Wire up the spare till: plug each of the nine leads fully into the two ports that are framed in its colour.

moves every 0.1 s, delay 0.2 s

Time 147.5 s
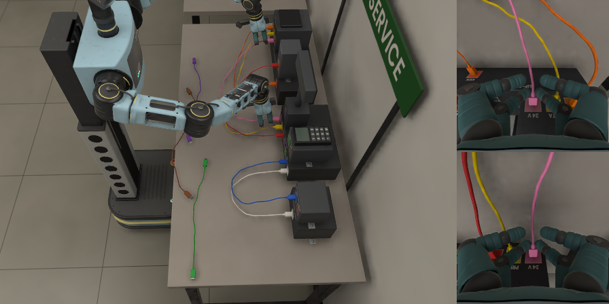C558 R540809483525597501497500600018t519483609i519517609m481511631r481489631e475737427 L537786574526597501497500600017t519517609i519484609m481489631r481511631e452721601

R504498500 L505498499
R506499499 L507499499
R508500498m500499499 L508499499m500501500r500499500
R510501499 L510500499
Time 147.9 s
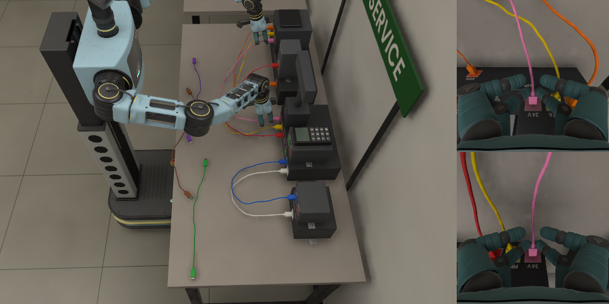C558 R541808483525597501496500600018t519483609i519517609m481511631r481489631e475737429 L538785575525597501497500600017t519517609i519484609m481489631r481512631e453721600

R511501499m500498499 L511500499m500502499r500498500
R512502499 L511501499r500497499
R511503498m500496499r500502500 L511502500m500504498r500496499
Lr500494498
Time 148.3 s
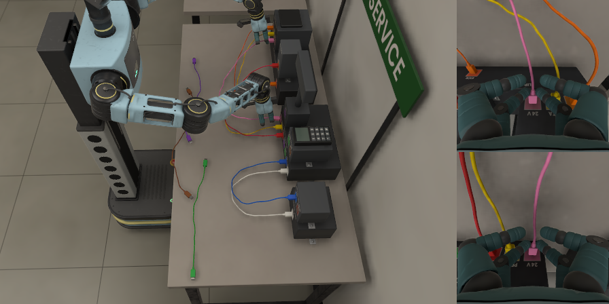C558 R542808483525597501496500600018t519483609i519517609m481514632r481488631e475737432 L538785575525597501497500600017t519517609i519484609m481488631r481512632e454721598

R508504495500501499500r500501500
Rm500489497r500501499
L508501497
hold
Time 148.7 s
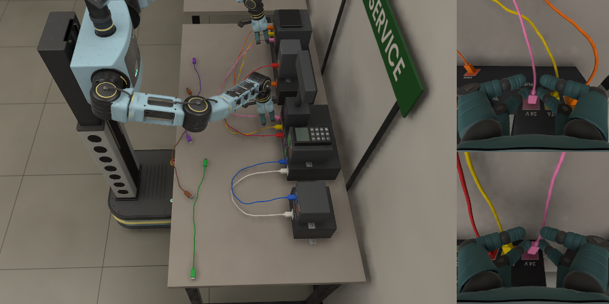C558 R542808484526597501495500600018t519483609i519517609m481516632r481489631e475737432 L539785575525597501497500600017t519517609i519484609m481487631r481513632e454721598

Rr500499500 Lm500503500r500496499
Lm500504500r500494498
R505502494 L507499496m500506500r500492497
R504501494 L505498495m500508499r500489496
R505502494 L506498495m500508498r500486495
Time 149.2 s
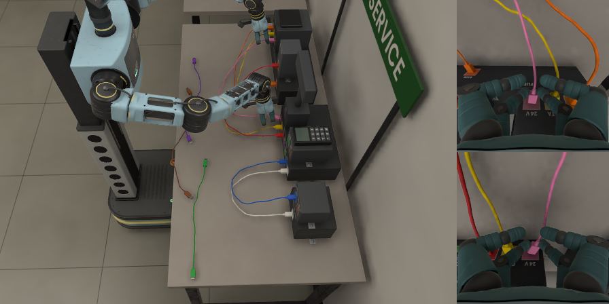C558 R542808484526597501495500600018t519483609i519517609m481516632r481489631e475737432 L539785575526597501496500600017t519517609i519484609m481488632r481514632e455721598

R507502494 L508499496m500509496
R508502494 L508500497
R508502494m500487496 L507501497
L507501496
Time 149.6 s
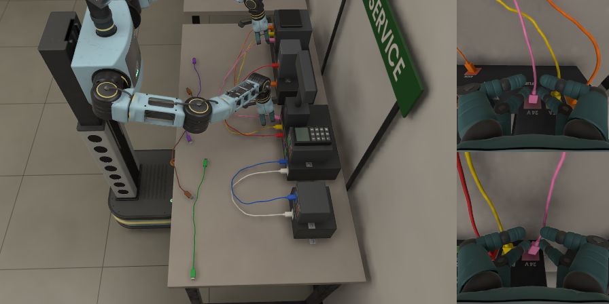C558 R542808484526597501495500600018t519483609i519517609m481517633r481489631e475737431 L539785575525597501496500600017t519517609i519484609m481489632r481514632e455721598

hold
hold
R505501493 L505500496
R505501492 L504499495
R506501492 L506499495
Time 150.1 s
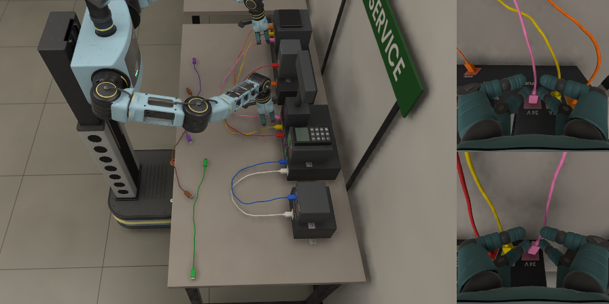C558 R542809484526597501495500600018t519483609i519517609m481517633r481489631e475738431 L539785575526597501496500600017t519517609i519484609m481489632r481514632e455721598

R508502493 L507500495
L508500495
L507501496
hold
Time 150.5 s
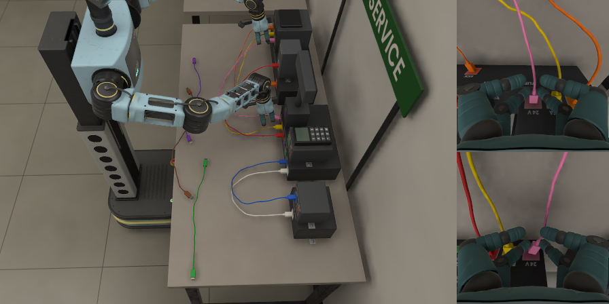C558 R542808484526597501495500600018t519483609i519517609m481518633r481489631e475738431 L540785574526597501496500600017t519517609i519484609m481489632r481514632e455721597

R508503493
hold
hold
hold
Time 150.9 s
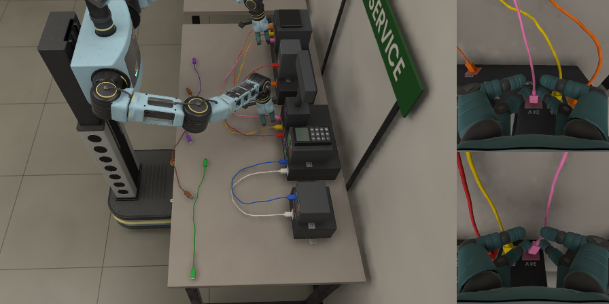C558 R542809484526597502495500600018t519483609i519517609m481518633r481489631e475738431 L540785574526597501496500600017t519517609i519484609m481489632r481514632e455721597

R503501496 L503500498
R499500499 L499499499
R498499499 L498499499
hold
Rr500501500
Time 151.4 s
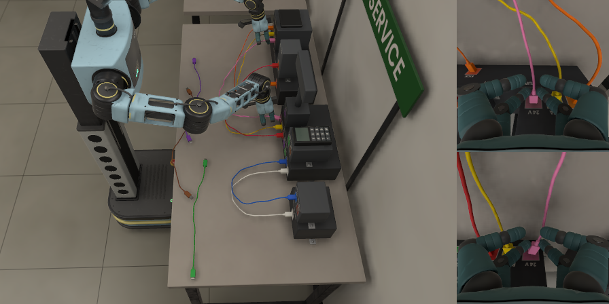C558 R542809484526597501495500600018t519483609i519517609m481515632r481488631e475737430 L539785574526597501496500600017t519517609i519484609m481489632r481513632e454721599

Rr500502500
Rm500489497r500503500 Lm500499499r500497499
Rm500499499r500494500 Lr500496498
Rm500505499r500493499 Lr500495498
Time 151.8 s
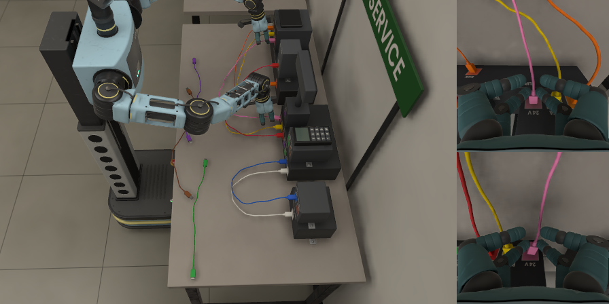C558 R542808484526597501496500600018t519483609i519517609m481513632r481488632e475737430 L539785574526597501497500600017t519517609i519484609m481489631r481512632e454721599

Rm500506499 L500499498500500500500r500493497
Rm500506498r500493499 Lm500502499r500492497
Rm500508499r500497500 Lm500503499r500490496
Rm500508500 Lm500504500r500489496
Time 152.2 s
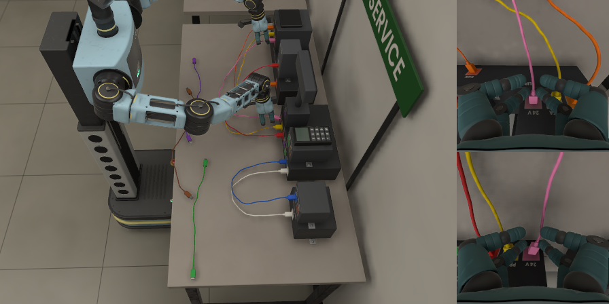C558 R542808484526597501496500600018t519483609i519517609m481518631r481481631e475737430 L539785574526597501496500600017t519517609i519484609m481488631r481512631e453721599

Rm500504501 Lm500505500r500488496
Rm500499501 Lm500506500
Rm500497500 Lm500507499
hold
Lm500507497
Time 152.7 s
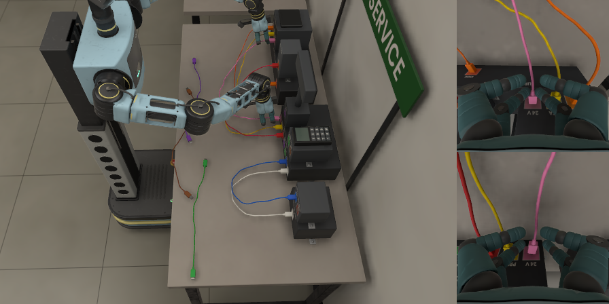C558 R542808484526597501497500600018t519483609i519517609m481524631r481479631e475737430 L539785575526597501496500600017t519517609i519484609m481489632r481511631e453721599

hold
R499500499
hold
Lm500491500r500509500
Lm500494499r500507499
Lm500494499
Lm500492499r500506498
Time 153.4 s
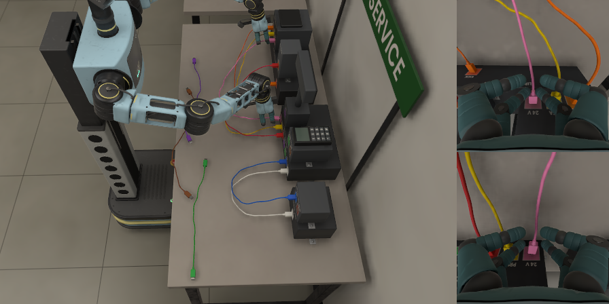C558 R542809484526597501497500600018t519483609i519517609m481522631r481479631e475737430 L539785574526597501496500600017t519517609i519484609m481485631r481515631e453721599

Lm500494500r500505500
Lm500496501r500503501
hold
hold
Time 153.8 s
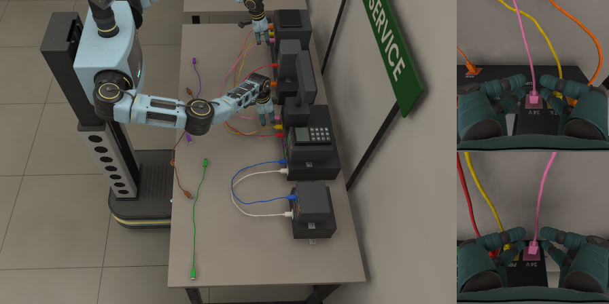C558 R542809484526597501497500600018t519483609i519517609m481522631r481479631e475737430 L539785574526597501497500600017t519517609i519484609m481479631r481521631e453721599

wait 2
R496499500
R494500500 Lm500500499
R493500500
R493500500
hold
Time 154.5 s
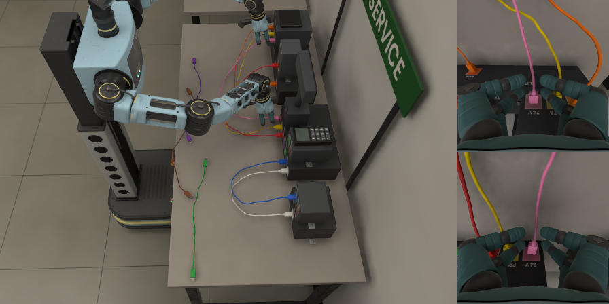C558 R541809484526597501497500600018t519483609i519517609m481522631r481479631e475737429 L539785574526597501497500600017t519517609i519484609m481479631r481521631e453721599

hold
hold
hold
Rm500492500r500508500
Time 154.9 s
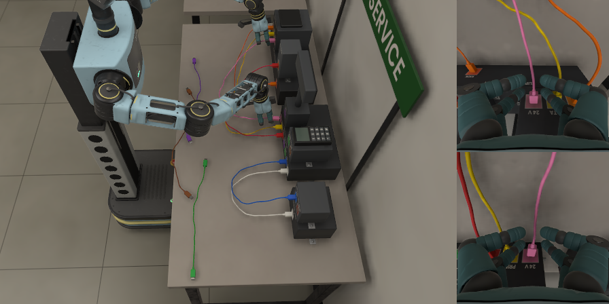C558 R540809484526597501497500600018t519483609i519517609m481522631r481479631e475737429 L539785574526597501497500600017t519517609i519484609m481479631r481521631e453721599

hold
Rm500492500r500508500
Rm500494500r500505500
hold
hold
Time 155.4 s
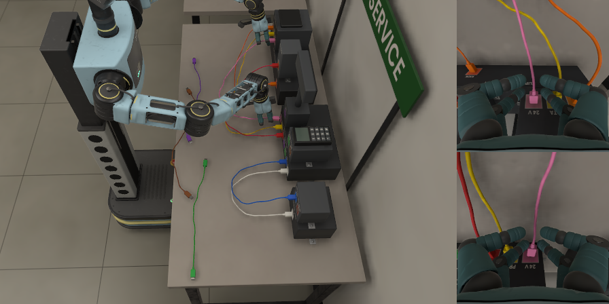C558 R540809484526597501497500600018t519483609i519517609m481513631r481487631e475737429 L539785574526597501497500600017t519517609i519484609m481479631r481521631e453721599

hold
Rr500502500
Rr500503500
Rr500504500
Rr500505499
hold
Rm500498499r500504498
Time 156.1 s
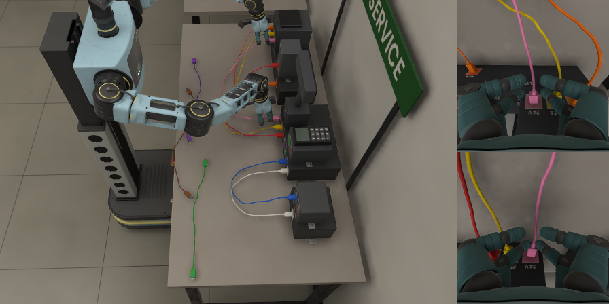C558 R540809484526597501497500600018t519483609i519517609m481512631r481489632e475737429 L539785574526597501497500600017t519517609i519484609m481479631r481521631e453721599

Rm500497499r500503497
R500499497r500501498e501497501
R502498495m500496499r500500498
R505498494r500499499
R507499496r500498500
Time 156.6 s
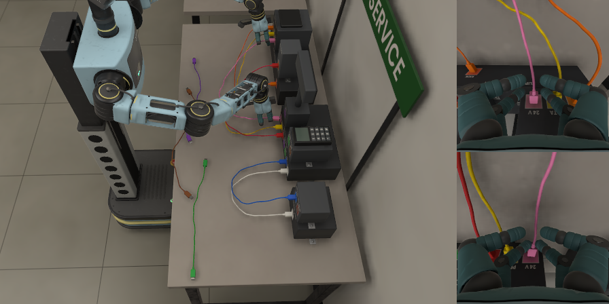C558 R540809484526597501497500600018t519483609i519517609m481511631r481490630e475736428 L539785574526597501497500600017t519517609i519484609m481479631r481521631e453721599

R509500498
R510501498m500502500r500501502
R511501498m500503501r500505501
R511502498m500504501r500506501
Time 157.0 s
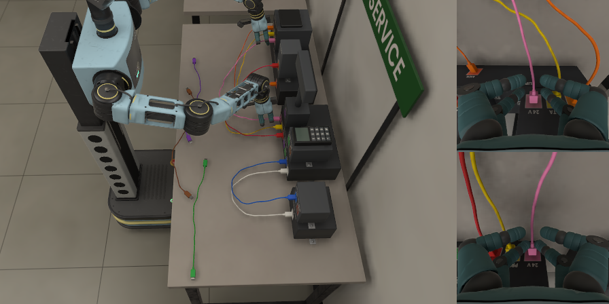C558 R541808483526597501497500600018t519483609i519517609m481510631r481488630e475736430 L539784574526597501497500600017t519517609i519484609m481479631r481521631e453721599

Rr500506501
R508502499m500499500
R507501499m500495499r500504499
hold
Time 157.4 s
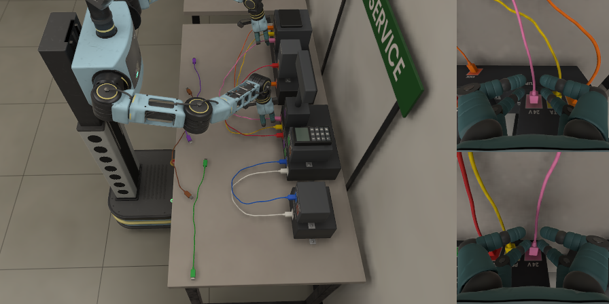C558 R542809483526597501497500600018t519483609i519517609m481515632r481490633e475737431 L539785574526597501497500600017t519517609i519484609m481479631r481521631e454722599

hold
hold
hold
R504500497
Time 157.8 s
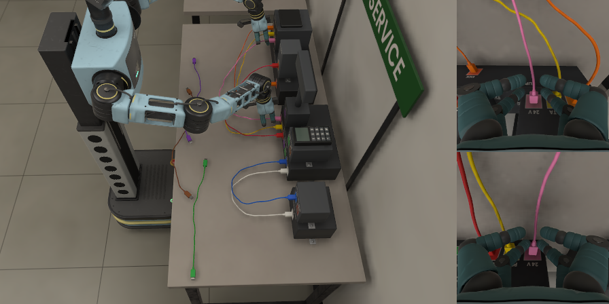C558 R543809483526597501496500600018t519483609i519517609m481514632r481488633e475737431 L539785574526597501497500600017t519517609i519484609m481479631r481521631e454722599

R501499496r500502497
R500498496m500490497r500501498
R502499497m500486495
R502500498m500485494r500504497
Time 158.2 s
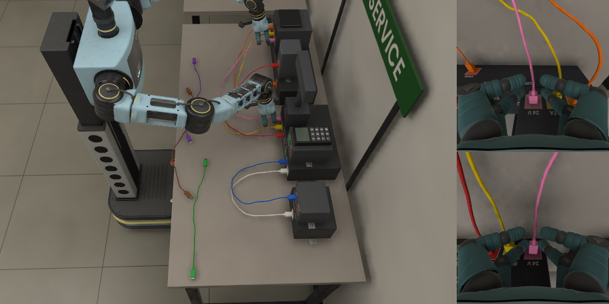C558 R544809483526597501497500600018t519483609i519517609m481515632r481486632e475737431 L540785574526597501496500600017t519517609i519484609m481479631r481521631e453721599

Rm500485494r500508496
Rm500485494r500512495
hold
hold
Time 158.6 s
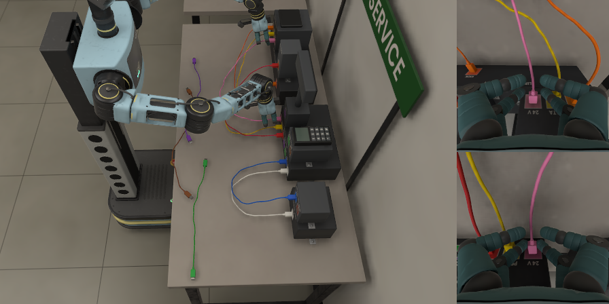C558 R544809483526597501496500600018t519483609i519517609m481512632r481485631e475737431 L539785574526597501497500600017t519517609i519484609m481479631r481521631e453721599

R500498498
R500497499
R502497500m500498499r500505500
R503498499m500497499r500508500
R504499499m500495498r500508500
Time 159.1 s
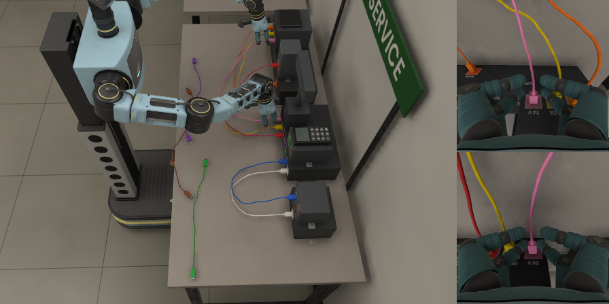C558 R544809483526597501497500600018t519483609i519517609m481512632r481485631e475737431 L539785574526597501497500600017t519517609i519484609m481479631r481521631e453721599

Rm500493498r500510499
Rm500490497r500513496
R501500499m500487496r500514495
hold
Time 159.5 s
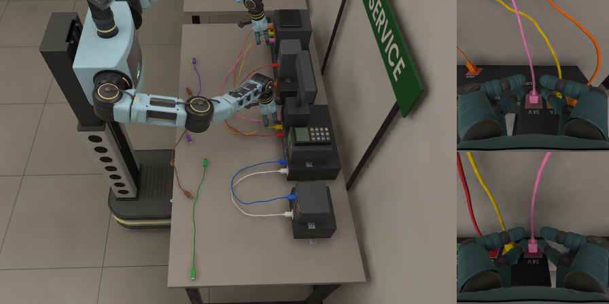C558 R545809483526597501497500600018t519483609i519517609m481514632r481486633e475737432 L539785574526597501497500600017t519517609i519484609m481479631r481521631e453721599

R501500499
Rm500496498r500503497
Rm500494497r500501498
R501499499m500492496
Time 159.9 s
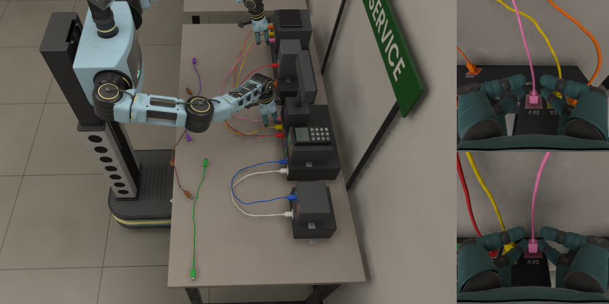C558 R545809483526597501497500600018t519483609i519517609m481514632r481486633e475737432 L539785574526597501497500600017t519517609i519484609m481479631r481521631e453721599

R500498499m500490495r500504497
R501497499m500488495r500508496
R503498498m500488495r500512495
R503499498
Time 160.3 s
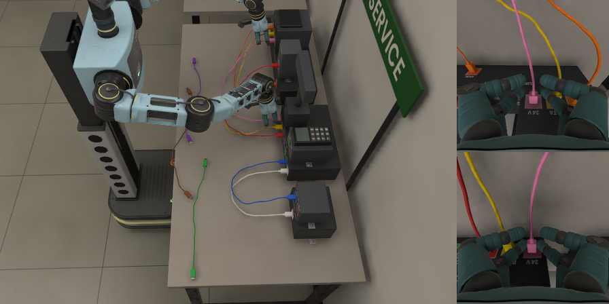C558 R545809483526597501497500600018t519483609i519517609m481512631r481484632e475737433 L539785574526597501497500600017t519517609i519484609m481479631r481521631e453721599

hold
hold
Rm500499501
Rm500498501
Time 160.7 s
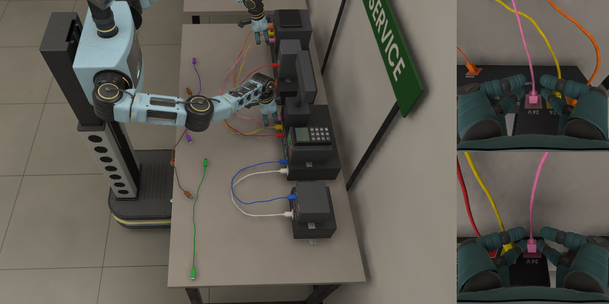C558 R545809483526597501497500600018t519483609i519517609m481512631r481484632e475737433 L539785574526597501497500600017t519517609i519484609m481479631r481521631e453721599

Rm500497501
R502500499m500493500
Rm500489498
Rm500486495
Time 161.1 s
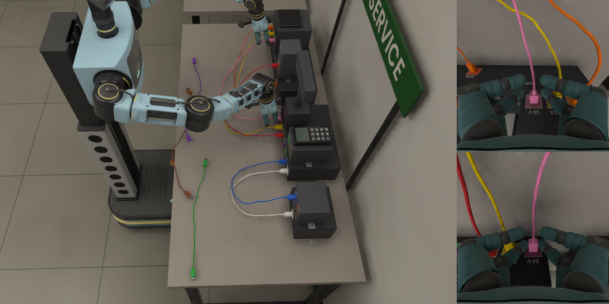C558 R546809483526597501497500600018t519483609i519517609m481515633r481487631e475737433 L539785574526597501497500600017t519517609i519484609m481479631r481521631e453721599

hold
R500499499
R498499498m500497497
Rm500499497
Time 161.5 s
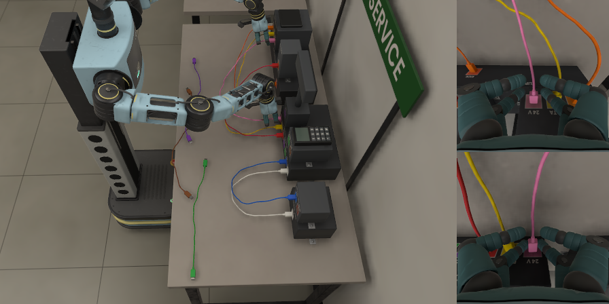C558 R546809483526597501497500600018t519483609i519517609m481513633r481486631e475737433 L539785574526597501497500600017t519517609i519484609m481479631r481521631e453721599

hold
Rm500495497
Rm500489496
Rm500486495
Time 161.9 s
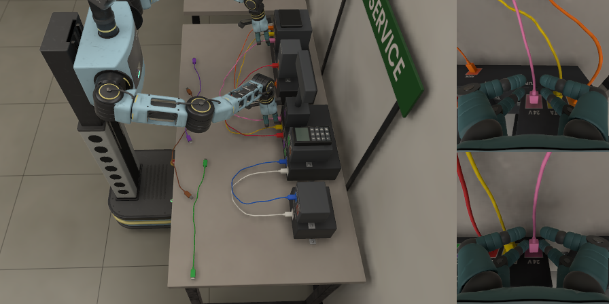C558 R546809483526597501497500600018t519483609i519517609m481516632r481488630e475737433 L539785574526597501497500600017t519517609i519484609m481479631r481521631e453721599

Rm500497497r500491500
Rm500503498r500493499
Rm500506498r500494498
Rm500509500r500493499
Rm500506501r500496500
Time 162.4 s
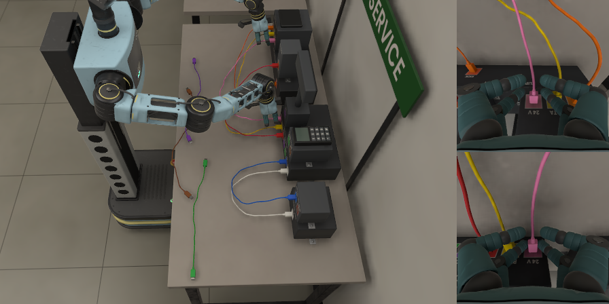C558 R546809483526597501497500600018t519483609i519517609m481516630r481482630e475737433 L539785574526597501497500600017t519517609i519484609m481479631r481521631e453721600

Rm500502501r500498501
Rm500500501r500501502
Rm500499501r500503502
Rr500503502
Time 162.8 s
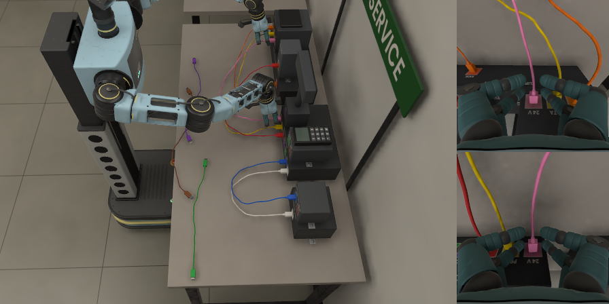C558 R546809483526597501497500600018t519483609i519517609m481522631r481478630e475737433 L539785574526597501497500600017t519517609i519484609m481479631r481521631e453721600

Rr500501501
Rr500499500
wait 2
R494492499 L494492499
R489484499500501500500 L488485500500499500500e493492506
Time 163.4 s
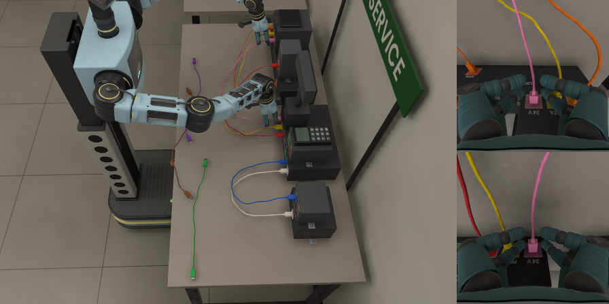C558 R545809483526597501497500600018t519483609i519517609m481521631r481479631e475737433 L539785574526597501497500600017t519517609i519484609m481479631r481521631e453721600

R481473500500503500500 L474479504500494500500e483489515
R472468503500507500500 L460480509500488500500e473489522
R461471508500513500500 L448484514500478500500
R450479513500518500500e500487488 L442489518500470500500
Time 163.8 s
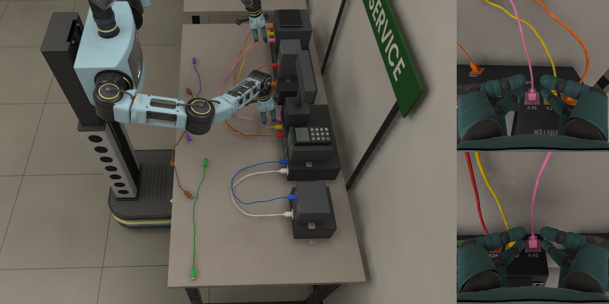C558 R542803483526596500499500600018t519483609i519517609m481521631r481479631e475735429 L535780575526597502493500600017t519517609i519484609m481479631r481521631e450719602

R440488518500523501500e500490495 L439493520500465500500
R433494520500526501500 L439496522500463501500
R429498521500528501500 L439497522500462501500
R427499521500529501500 L440498523500462501500
